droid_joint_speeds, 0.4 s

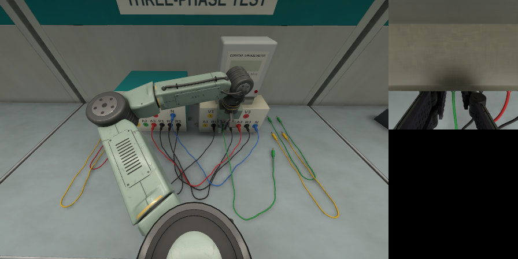R joints -43 103 77 119 -97 -92 -76, 660 -134 67, 21 0 -98, -2 -100 0, 19. Torso joints 596. Base. Head 0 46. Camera 237 0 487, 70 0 -72, 0 -100 0

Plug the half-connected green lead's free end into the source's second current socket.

[0.05, 0.07, -0.15, 0.02, -0.14, -0.08, -0.06, 0.84, 0.000, 0.000, 0.000, 0.000, 0.00, 0.00]
